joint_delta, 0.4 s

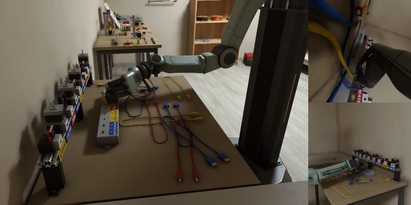R joints 6 15 81 60 -32 -134, 800 8 49, 91 -26 -32, 31 94 12, 3, tips 17 40 128, 24 71 132, 8 54 76, -13 52 67. Torso joints 599. Base. Camera 979 885 434, -37 -82 -43, -91 41 -1

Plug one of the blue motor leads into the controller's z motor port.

R533521460591412400497t508523488i505477485m500500500r500500500
